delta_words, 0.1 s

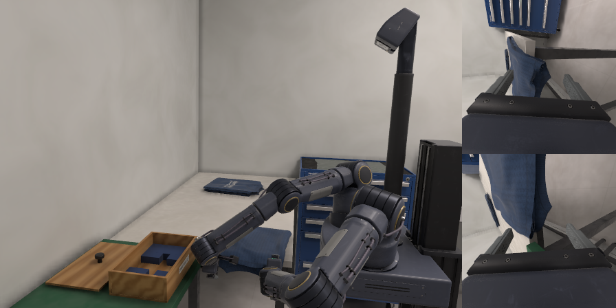R -40 607 1196, 16 55 82, -11 83 -54, 106. L 169 616 1128, 18 38 91, -6 93 -37, 100. Base. Camera 614, 0 17 99, 100 -2 0

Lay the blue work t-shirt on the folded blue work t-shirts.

R right 2 down 3 away 15 tipaway 0 L right 3 down 4 away 8 tipaway 4 ccw 1 B500500500
